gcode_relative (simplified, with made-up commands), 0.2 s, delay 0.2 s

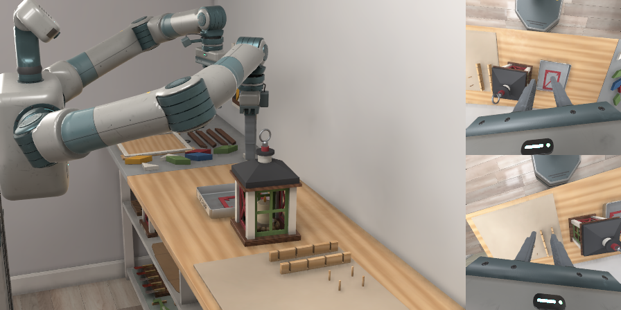R 584 -264 348, 0 0 -100, 34 94 0, 39. L 587 150 378, 0 0 -100, -30 95 0, 40. Base. Camera 89 -1940 918, 25 92 -31, 97 -26 -1

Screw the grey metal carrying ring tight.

M2
